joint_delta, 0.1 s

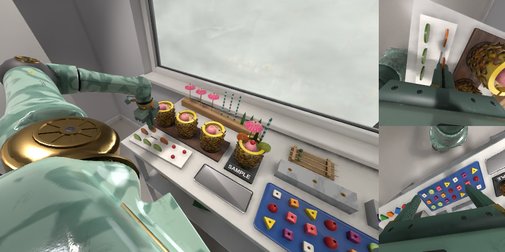R joints 108 45 -94 124 -114 108 -136, 375 -165 251, 0 1 -100, 0 100 1, 110. L joints 73 103 -92 103 111 -76 -48, 285 582 95, 2 0 -100, 94 35 2, 4. Torso joints 367. Base. Head 52 42. Camera 107 65 570, 46 58 -67, 78 -62 0

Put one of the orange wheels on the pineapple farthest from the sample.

R500499500499500500500500 L514482569437572391482497 E499500
